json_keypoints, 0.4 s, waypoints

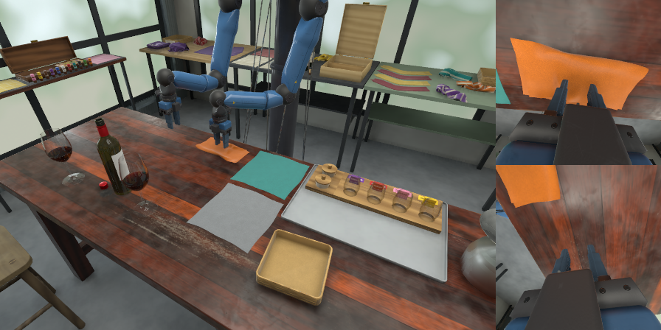R 517 -232 113, 1 -1 -100, 100 8 1, 36. L 426 -17 36, 0 0 -100, 3 -100 0, 40. Base. Camera 1246 762 724, -64 -49 -59, -60 80 -1
{"right": {"points": [515.7, -231.3, 232.7, 488.8, -234.2, 112.5, 544.5, -229.7, 112.9]}, "left": {"points": [425.8, -16.6, 155.9, 426.4, -46.5, 35.9, 424.9, 13.2, 35.9]}, "base": [0.0, 0.0, 0.000]}

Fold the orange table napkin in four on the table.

{"right": {"points": [515.7, -231.2, 232.6, 488.8, -234.1, 112.5, 544.5, -229.6, 112.8]}, "left": {"points": [426.0, -16.8, 133.5, 426.8, -46.8, 13.5, 424.8, 12.9, 13.5]}, "base": [0.0, -0.1, 0.000]}
